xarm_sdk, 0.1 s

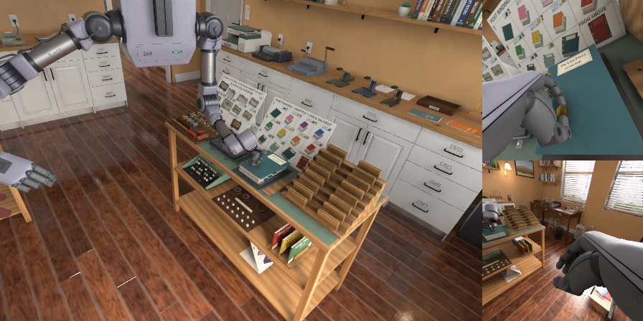R 420 -479 307, -19 49 -85, 81 57 15, 14, tips 15 32 125, 22 62 125, 5 61 126, -11 40 66, -27 37 60. L 322 360 54, 0 0 -100, 52 -86 0, 7, tips 15 -29 108, 22 -60 110, 5 -43 66, -12 -41 58, -27 -39 53. Base. Camera 1247 -357 867, -68 46 -56, 51 86 8
right.set_servo_cartesian([419.6, -479.0, 307.2, 170.1, -30.4, 130.0])
right.set_gripper_position(124)
right.move_thumb(14.9, 32.3, 124.6)
right.move_index(21.8, 61.8, 125.4)
right.move_middle(5.0, 61.0, 125.6)
right.move_ring(-11.3, 40.3, 65.5)
right.move_little(-27.0, 37.4, 59.9)
left.set_servo_cartesian([321.8, 360.1, 54.4, 179.8, -0.2, 31.1])
left.set_gripper_position(64)
left.move_thumb(14.7, -29.4, 108.0)
left.move_index(22.0, -59.9, 109.5)
left.move_middle(5.0, -43.4, 65.7)
left.move_ring(-11.6, -41.0, 58.0)
left.move_little(-27.4, -38.7, 53.0)
base.move(0.0, 0.0, 0.0)

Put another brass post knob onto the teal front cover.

right.set_servo_cartesian([419.5, -478.9, 307.0, 170.1, -30.4, 130.0])
right.set_gripper_position(123)
right.move_thumb(14.9, 32.1, 124.7)
right.move_index(21.7, 62.2, 125.7)
right.move_ring(-11.5, 40.3, 65.6)
right.move_little(-27.0, 37.4, 60.0)
left.set_servo_cartesian([316.8, 355.4, 71.3, 179.8, -0.2, 31.1])
left.set_gripper_position(0)
left.move_thumb(16.5, -36.9, 105.4)
left.move_index(21.1, -52.3, 105.8)
left.move_middle(5.0, -43.4, 63.1)
left.move_ring(-11.5, -41.5, 56.9)
left.move_little(-27.3, -39.2, 52.0)
base.move(0.1, 0.1, 0.0)
